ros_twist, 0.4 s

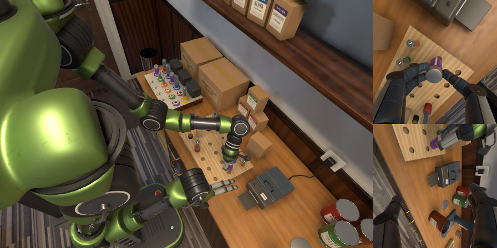R 362 -250 206, 68 -7 -73, 73 -8 68, 126, tips 0 -75 146, 12 74 147, -12 74 147. L 515 -131 113, 14 -4 -99, -86 -50 -10, 23, tips 0 21 144, 12 -19 146, -12 -20 146. Base. Camera 160 -416 996, 25 53 -81, 90 -44 -2

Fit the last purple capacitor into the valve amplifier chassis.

right_twist: {linear: {x: 0.000, y: 0.001, z: 0.000}, angular: {x: 0.00, y: 0.00, z: 0.00}}
right_gripper: {position: 0.126}
right_thumb: {thumb_x: 0.000, thumb_y: 0.000, thumb_z: 0.000}
right_index: {index_x: 0.000, index_y: 0.000, index_z: 0.000}
right_middle: {middle_x: 0.000, middle_y: 0.000, middle_z: 0.000}
left_twist: {linear: {x: -0.017, y: 0.137, z: 0.045}, angular: {x: -0.17, y: -0.55, z: -0.44}}
left_gripper: {position: 0.008}
left_thumb: {thumb_x: 0.000, thumb_y: -0.013, thumb_z: -0.010}
left_index: {index_x: 0.000, index_y: 0.012, index_z: -0.008}
left_middle: {middle_x: 0.000, middle_y: 0.012, middle_z: -0.007}
cmd_vel: {linear: {x: 0.000, y: 0.000}, angular: {z: 0.000}}
